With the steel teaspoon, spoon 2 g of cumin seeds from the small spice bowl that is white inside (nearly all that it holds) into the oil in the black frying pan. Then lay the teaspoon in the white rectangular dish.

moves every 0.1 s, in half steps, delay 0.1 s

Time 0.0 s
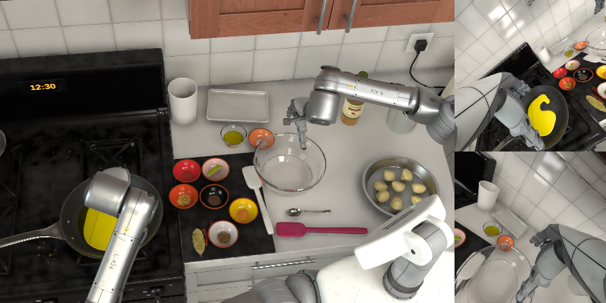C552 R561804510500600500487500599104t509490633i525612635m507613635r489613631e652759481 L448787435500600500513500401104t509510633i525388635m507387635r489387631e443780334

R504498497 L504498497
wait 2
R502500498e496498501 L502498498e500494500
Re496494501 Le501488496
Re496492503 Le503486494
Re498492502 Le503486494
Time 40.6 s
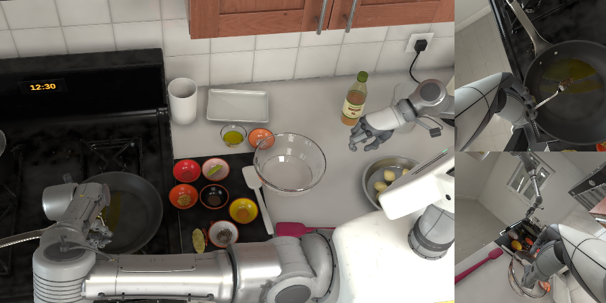C552 R601796487468594495409467474014t516530622i517572624m507547580r489544571e713745457 L433822432563574523565433535000t517458633i525443636m507444634r489453560e439720355

L511498505474500530500t495489497
L511496507474500530500t495489496
L513496508474500530500t495489496
L515496508474500530500t495490496
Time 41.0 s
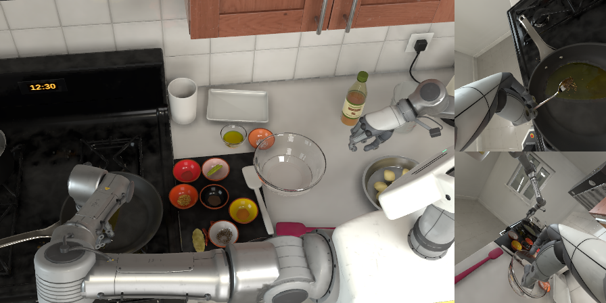C552 R601796487468594495409467474014t516530622i517572624m507547580r489544571e713745457 L434823433546588508577455545000t517457634i525443636m507444634r489453560e438729360

L515498508472500528500t495490496e499560551
L515500508472500528500t495490496e502558558
L515500508472500530500t495490496m500503499
L515502508474500528500t495490496
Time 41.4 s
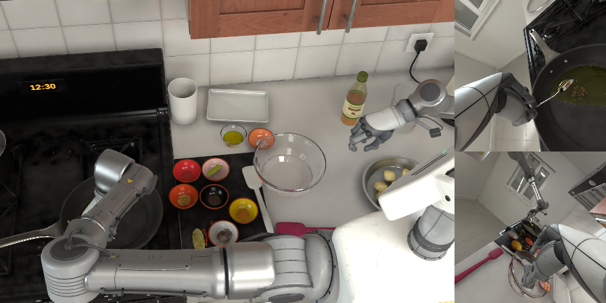C552 R601796487468594495409467474014t516530622i517572624m507547580r489544571e713745457 L435823434527596491584482551000t517458634i525443635m507444634r489453560e439739369

L515504506473500526500t495490496e511550563
L513504506477500523500t495490497e511532563
L513502506481500521500t495490497e510518557
L510502503486500516500t495490497e508510545
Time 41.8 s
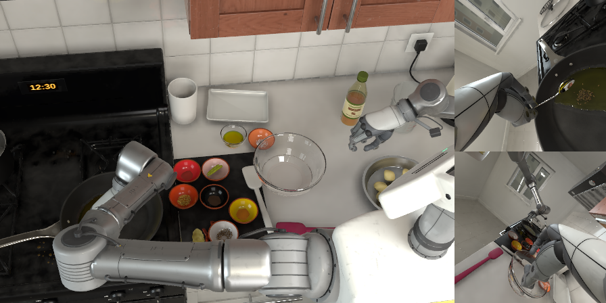C552 R601796487468594495409467474014t516530622i517572624m507547580r489544571e713745457 L436823436509596474585506553000t517458634i525444635m507444634r489453560e440746380

L506498499t495489496
Lt495489496
Lt495489496
Lt495490496
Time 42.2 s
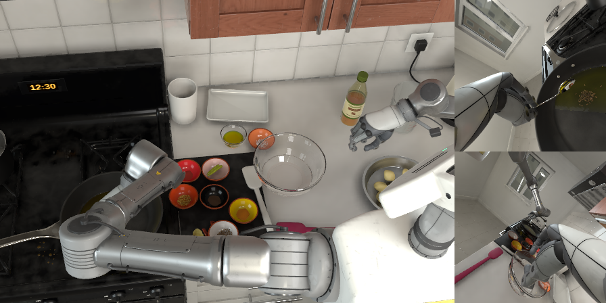C552 R602796487467594495409467474014t516530622i517572624m507547580r489544571e713745456 L437824436504595470584513552000t517457634i525444635m507444634r489453560e441746383

Lt495490496
L504498499t495490496
L518494496499502496500t495490496e498490502
L535490489502504488500t496490496e496472503
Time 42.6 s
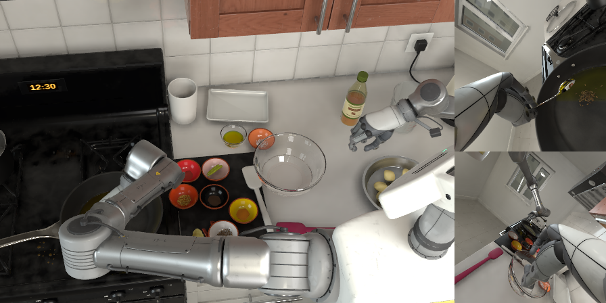C552 R601796487467594495409467475014t516530622i517572624m507547580r489544571e713745457 L437824436504595470584512552000t517458634i525444635m507444634r489453560e441745383

L554486484503506481500t496490497e494452499
L570482480505508475500t496490497e495454497
L578480477506508471500t496490497e494460487
Re495500505 L578482477506508469500t496489497m499504498
